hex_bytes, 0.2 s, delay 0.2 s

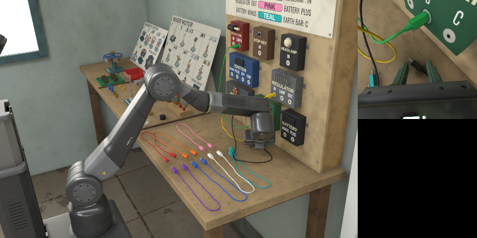R 267 725 1282, 8 71 70, 99 1 -13, 40. Base. Camera 1541, -3 42 91, 100 6 0

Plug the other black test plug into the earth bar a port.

800800800800800800FF2800800800
